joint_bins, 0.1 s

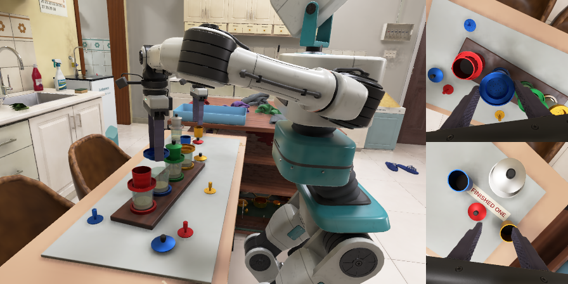R joints 111 76 -114 86 -84 86 -16, 440 -508 104, 0 1 -100, 42 -91 0, 65. L joints 105 21 -100 85 -76 87 -92, 494 80 158, 0 1 -100, 43 -90 0, 75. Torso joints 282. Base. Camera 300 789 439, 4 -95 -32, -100 -6 4

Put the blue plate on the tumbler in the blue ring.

125 128 127 121 128 126 120 130 125 127 126 129 125 124 130 138 128 128 128 128
